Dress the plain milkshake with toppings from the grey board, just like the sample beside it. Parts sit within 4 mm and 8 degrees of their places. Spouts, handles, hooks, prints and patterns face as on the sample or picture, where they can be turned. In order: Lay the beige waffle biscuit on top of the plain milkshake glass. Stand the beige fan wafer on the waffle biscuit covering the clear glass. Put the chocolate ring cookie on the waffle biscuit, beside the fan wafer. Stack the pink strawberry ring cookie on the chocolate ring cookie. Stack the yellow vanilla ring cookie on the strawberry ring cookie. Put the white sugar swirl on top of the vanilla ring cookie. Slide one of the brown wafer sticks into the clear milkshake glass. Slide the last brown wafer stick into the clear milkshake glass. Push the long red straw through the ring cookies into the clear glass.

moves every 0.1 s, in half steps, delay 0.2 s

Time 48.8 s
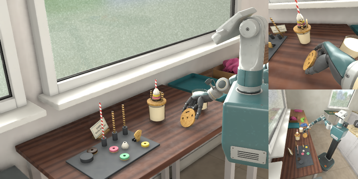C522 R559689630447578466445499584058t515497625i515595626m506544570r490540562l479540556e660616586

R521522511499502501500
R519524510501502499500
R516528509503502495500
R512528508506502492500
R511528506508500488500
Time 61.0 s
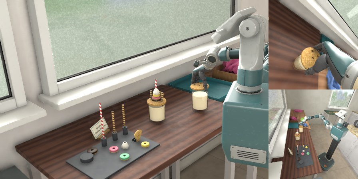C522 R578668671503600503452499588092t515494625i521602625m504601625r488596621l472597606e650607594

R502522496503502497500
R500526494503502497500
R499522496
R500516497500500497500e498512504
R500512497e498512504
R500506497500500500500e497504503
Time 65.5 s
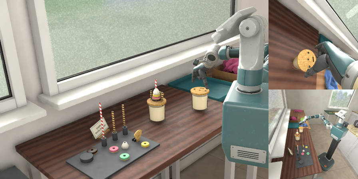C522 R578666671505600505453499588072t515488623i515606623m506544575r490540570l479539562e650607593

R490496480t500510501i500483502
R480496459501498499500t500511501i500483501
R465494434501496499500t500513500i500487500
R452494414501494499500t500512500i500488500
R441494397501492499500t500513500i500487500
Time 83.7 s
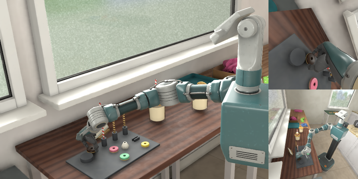C522 R438696572516597520422499563028t515516624i515575626m506544572r490540564l479539558e528637576

hold
hold
hold
R516492491e502492509
R534484483e512490522
R558472475e527486540
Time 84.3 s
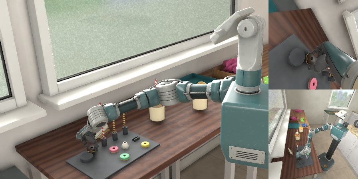C522 R438695573516597520423499563028t515516625i515575625m506544572r490540564l479539558e528637576

R580462469500498500500e535486549
R599454470e548478559
R616450477
R624448494500498497500
R625448511500496497500
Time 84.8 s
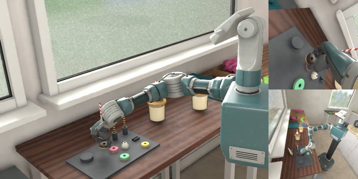C522 R456687566515597521422498562028t515516625i515575625m506544572r490540564l479539558e536633587

R623452530
R619456544499498499500e601474562
R614458559499498499500
R609460569500496497500
R606462577
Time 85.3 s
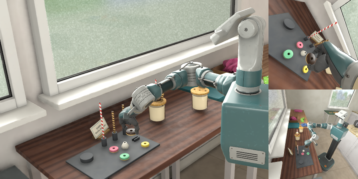C522 R487675573514597521420498560028t515516625i515575625m506544572r490540564l479539558e557628604

R602462581501496499500
R597464585
R596466586500496500500
R594466587
R593466589501496499500
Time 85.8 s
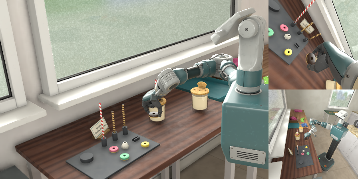C522 R513666594514597522419499558028t515516625i515575625m506544572r490540564l479539558e592623614

R593468589501496499500
R594472590501496499500
R595476592500496500500
R595484592e609500445
R592492594500498500500e594504446
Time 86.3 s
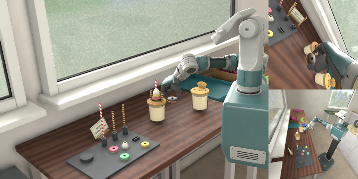C522 R537658617514596523416499555028t515516625i515575625m506544572r490540564l479539558e629621607

R589500597e574504450
R586508600501498499500e561502457
R582516601e543504464
R575522605e527504476
R569528604501498501500e513502488
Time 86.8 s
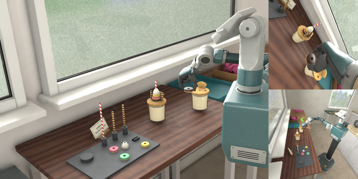C522 R560658642514596523415500553028t515516625i515575625m506544572r490540564l479539558e651621595

R558528595e503500497
R548526581e494500505
R534520559501500499500e490500509
R523514541e491500508
R513508523e493500507
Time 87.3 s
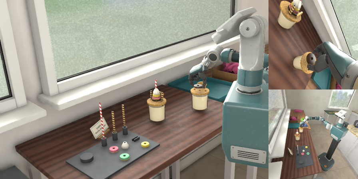C522 R575665666513596523415499553028t515516625i515575625m506544572r490540564l479539558e654621592

R509504513e496500504
Re496506501
hold
hold
hold
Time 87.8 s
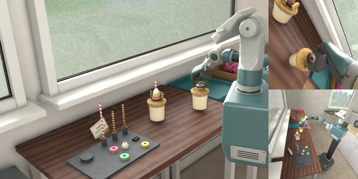C522 R578667671514596523415499553028t515516625i515575625m506544572r490540564l479539558e653622593

hold
R499508496
R499518496497500500500
R499520496
R497516497
R497508497
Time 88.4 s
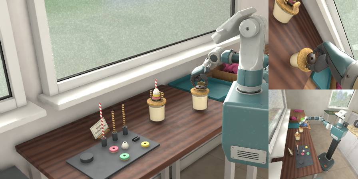C522 R578669671514597522415500553028t515516625i515575625m506544572r490540564l479539558e653622593

hold
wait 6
R497498497
hold
hold
hold
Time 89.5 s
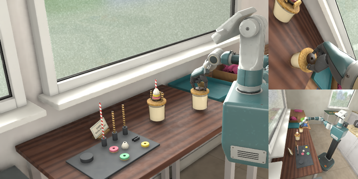C522 R577671671514597522415500553028t515516625i515575625m506544572r490540564l479539558e652622593

Rt500501500i500499500
Rt500499500i500499500
Ri500501500
Rt500498500i500502500
Rt500498500i500503500
R500496497t500497500i500503500
R500482497t500497500i500505500m500500501r500500501l500500501
R500464494m500500502r500500502
R494444481i500503500
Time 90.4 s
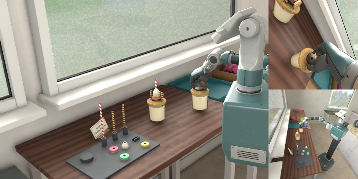C522 R577671671514597522415500553032t515513625i515578625m506544572r490540564l479539558e652622593

R486432464499498501500l500500501
R471424435i500501500m500500501
R455428411497496503500t500501500i500499500
R438448395494496503500e498500504
R428474390493494504500e488502511
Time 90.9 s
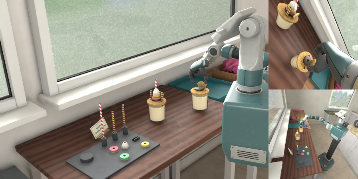C522 R575657664513597522415500552037t515511625i515582625m506544574r490540566l478539559e653621592

R417498389493494504500e482500519
R413514393493494504500e473498524
R408528397493494504500e457496533
R405536403493494504500e448498538
R400540409494496503500
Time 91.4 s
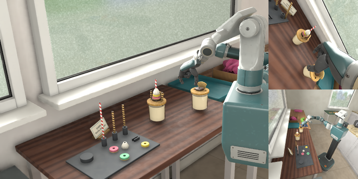C522 R556652638509598518412499548035t515512625i515581625m506544574r490540566l478539559e650621595

R396542416494496503500
R393544422496496504500
R391546423497496503500
R389546427497498503500
R388546428497498503500
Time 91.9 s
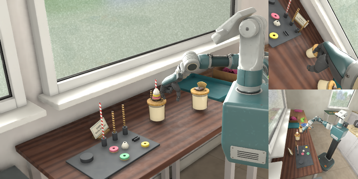C522 R530662616506599513410500544035t515512625i515581625m506544574r490540566l478539559e631620606

R389546430e373512523
R389546430499498501500
R389544430
R391548429499498501500
R391548431
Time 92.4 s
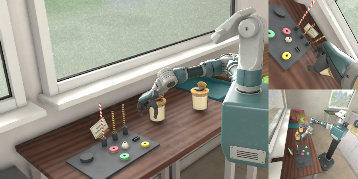C522 R501674598504599511410499543035t515512625i515581625m506544574r490540566l478539559e599624614

R393548432498498504500e381528469
R403542436e393520464
R415536444
R437526457
R456520469499500501500
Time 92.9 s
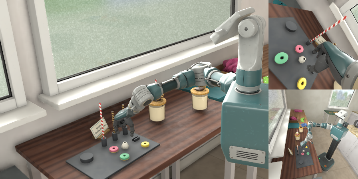C522 R474686581503600509409499541035t515512625i515581625m506544574r490540566l478539559e567630608

R476510482
R487506488
R495502494
hold
hold
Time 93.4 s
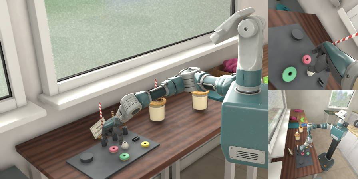C522 R463691574503600508409499542035t515512625i515581625m506544574r490540566l478539559e556634602

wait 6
R503512497
R503524497
R502530496
R500528497t500502500i500497500
R500522497t500504500i500495500
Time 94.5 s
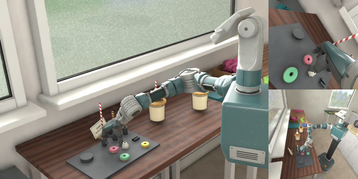C522 R463694574503600508409499541035t515512625i515581625m506544574r490540566l478539559e556635602

R501514499t500504500i500495500
R500504497t500504500i500495500
Rt500504500i500495500
Rt500504500i500495500
Rt500504500i500495500
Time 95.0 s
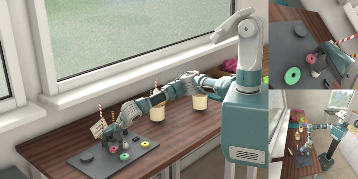C522 R463699574503600508409499541029t515516625i515576625m506544574r490540566l478539559e555638601

Rt500501500i500499500
Rt500501500i500499500m500500499r500500499
R501496499m500500498l501500499
R501492499t500503499i500497499
R500486497r500501499
R502484496l500500499
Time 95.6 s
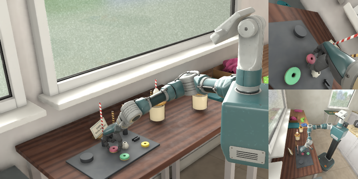C522 R463698574503600508409499541025t515518625i515573626m506544573r490540565l479539559e555638601

R500484497
R501488499
hold
hold
R500498497
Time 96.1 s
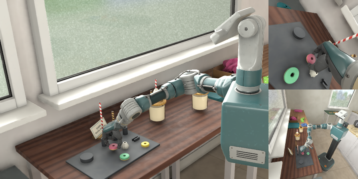C522 R463695574503600508409499541024t515519624i515572625m506544572r491541564l479539558e556636601

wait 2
R511486501
R524470503e518480514
R541446509
R556428514
R575416527500502500500
R590416535500504500500
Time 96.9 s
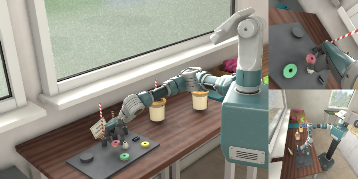C522 R467690575502600508409499541024t515519624i515572625m506544572r491541564l479539558e559633604

R601424544
R605434551500506497500e610466527
R607444557500508497500e621472521
R608452561499510499500e625478511
R611460564500512500500e633486502
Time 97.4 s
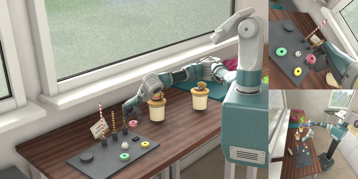C522 R489671585502600508410498544024t515519624i515572625m506544572r491541564l479539558e582624612

R609464569500514500500
R609470571500516500500
R608474575499516499500
R603478579499516499500
R600480585500516500500
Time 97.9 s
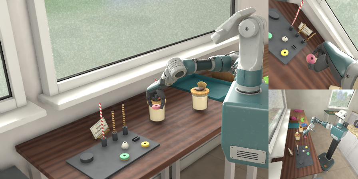C522 R517661602503600508416498554024t515519624i515572625m506544572r491541564l479539558e615621612

R596484589501512499500
R594490593e588504454
R588496598500502500500e573506456
R586500603e559508461
R582506604e544504469
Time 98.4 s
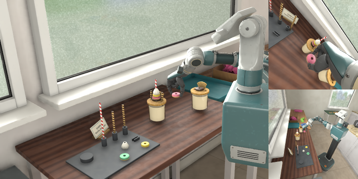C522 R542657624505600507422499563024t515519624i515572625m506544572r491541564l479539558e641620601

R579514604501500499500e531504475
R578518605e521502484
R575520602e510502491
R568520592e503502497
R555518577
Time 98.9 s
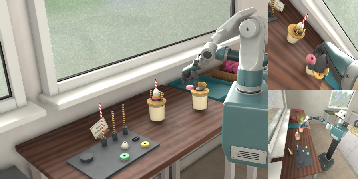C522 R563659651505600507422499563024t515519624i515572625m506544572r491541564l479539558e652621594

R541516555
R528510537
R517506522
R509502513
R504500504
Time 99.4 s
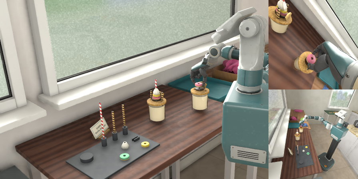C522 R576664669505600507422500563024t515519624i515572625m506544572r491541564l479539558e651621594

hold
hold
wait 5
R499498496
hold
hold
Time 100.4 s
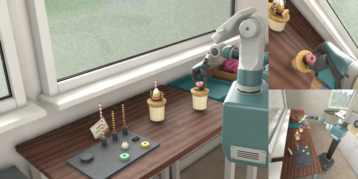C522 R578664672505600507422499563024t515519624i515572625m506544572r491541564l479539558e651621594

hold
R500508497
R500516494
R500520494
R500514497
R500508497
